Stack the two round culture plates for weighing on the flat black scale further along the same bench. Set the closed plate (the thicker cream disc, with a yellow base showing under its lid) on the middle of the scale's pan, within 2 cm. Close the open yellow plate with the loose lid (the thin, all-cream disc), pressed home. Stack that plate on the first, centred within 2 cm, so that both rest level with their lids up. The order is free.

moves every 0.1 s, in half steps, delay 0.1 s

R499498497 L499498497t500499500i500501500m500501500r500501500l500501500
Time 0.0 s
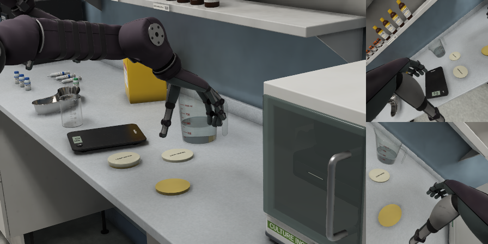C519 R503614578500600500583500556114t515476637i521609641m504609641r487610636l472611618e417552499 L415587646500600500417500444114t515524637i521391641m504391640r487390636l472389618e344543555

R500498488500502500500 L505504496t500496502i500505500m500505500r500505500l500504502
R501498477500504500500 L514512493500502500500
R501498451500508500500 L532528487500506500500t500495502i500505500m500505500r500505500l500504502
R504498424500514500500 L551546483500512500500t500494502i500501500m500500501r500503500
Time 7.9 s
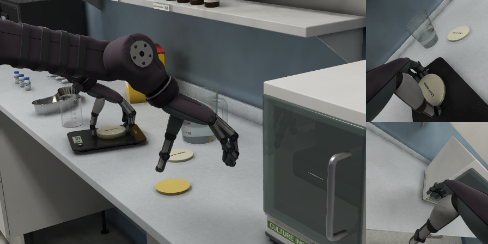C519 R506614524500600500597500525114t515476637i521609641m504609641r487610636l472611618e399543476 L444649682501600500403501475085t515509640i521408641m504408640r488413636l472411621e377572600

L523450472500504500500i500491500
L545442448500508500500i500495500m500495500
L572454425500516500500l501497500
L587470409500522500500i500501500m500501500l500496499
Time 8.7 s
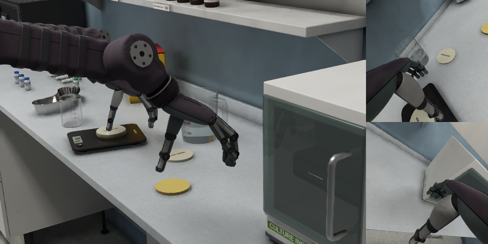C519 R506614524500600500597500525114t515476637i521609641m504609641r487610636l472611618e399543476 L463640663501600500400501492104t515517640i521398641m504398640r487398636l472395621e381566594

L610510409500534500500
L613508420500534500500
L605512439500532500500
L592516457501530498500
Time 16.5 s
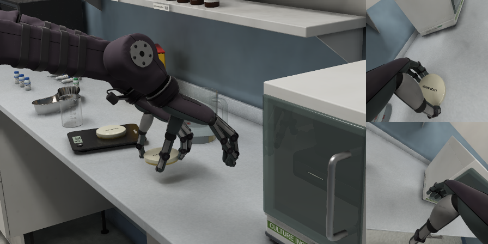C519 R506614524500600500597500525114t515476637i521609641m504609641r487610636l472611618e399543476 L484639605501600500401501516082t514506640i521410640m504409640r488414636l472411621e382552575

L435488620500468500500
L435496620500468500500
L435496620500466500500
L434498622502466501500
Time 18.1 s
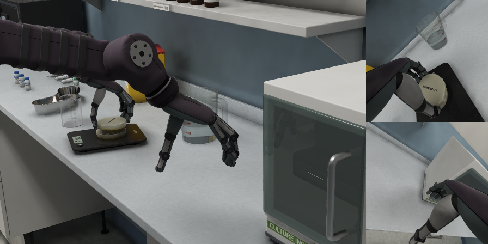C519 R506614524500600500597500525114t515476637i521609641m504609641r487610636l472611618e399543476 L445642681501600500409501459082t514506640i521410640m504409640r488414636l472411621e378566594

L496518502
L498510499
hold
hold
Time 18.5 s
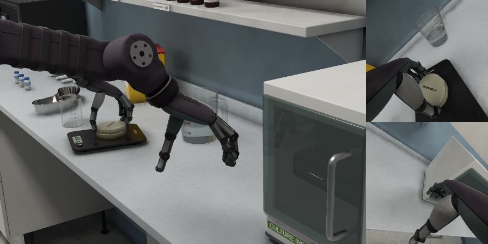C519 R506614524500600500597500525114t515476637i521609641m504609641r487610636l472611618e399543476 L444645682501600501409501459082t515506640i521410640m504409640r488414636l472411621e378568596

L499500497t501485501i500509500m500504500
Lt500495501i500503500m500501500
L499498497t500501500i500499500m500499500r500499500l500499500
L499494497t500503500i500497500m500497500r500496500l500496500
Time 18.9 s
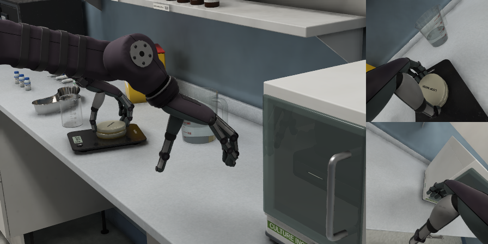C519 R506614524500600500597500525114t515476637i521609641m504609641r487610636l472611618e399543476 L444645682501600501409501459083t515507640i521409640m504409640r488414636l472411621e378568596

L499484497t500505500i500495500m500495500r500494500l500494500
L498468496t500514499i500486500m500486500r500482500l500485500
L489440491t500511499i500489500m500489500l500487500
L476418482m500493500l500493500
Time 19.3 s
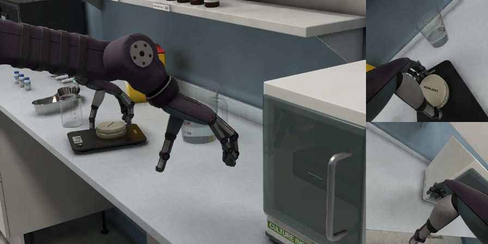C519 R506614524500600500597500524114t515476637i521609641m504609641r487610636l472611618e399543476 L444643682501600501409501459104t514518639i521398641m504399641r488401636l472398621e378567595

L452408467l500499500
L430414453l500498499
L411428443l500498499
L404446438
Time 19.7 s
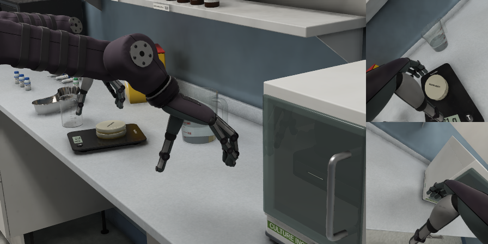C519 R506614524500600500597500525114t515476637i521609641m504609641r487610636l472611618e399543476 L436629677501600501409501459110t514521639i521395640m504395641r488395636l472393621e372560589

L409464442
L421476449
L441484462
L461488472
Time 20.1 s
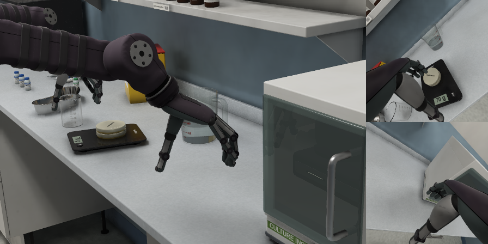C519 R506614524500600500597500525114t515476637i521609641m504609641r487610636l472611618e399543476 L421623668501600501409501459110t514521639i521395640m504395641r488395636l472394621e361552579

L478494483
hold
hold
L499496497
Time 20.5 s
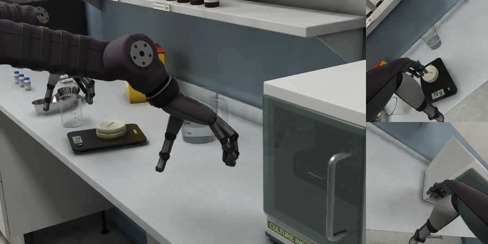C519 R506614524500600500597500525114t515476637i521609641m504609641r487610636l472611618e399543476 L418622666501600501409501459110t514521639i521395640m504395641r488395636l472394621e358550575

hold
hold
hold
hold
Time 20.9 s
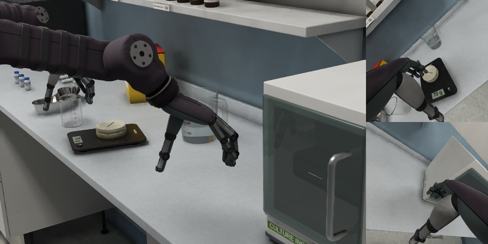C519 R506614524500600500597500525114t515476637i521609641m504609641r487610636l472611618e399543476 L418622666501600501409501459110t514521639i521395640m504395641r488395636l472394621e358550575

hold
hold
hold
hold
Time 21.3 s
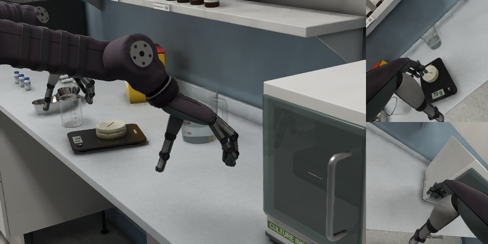C519 R506614524500600500597500525114t515476637i521609641m504609641r487610636l472611618e399543476 L418622666501600501409501459110t514521639i521395640m504395641r488395636l472394621e358550575

done
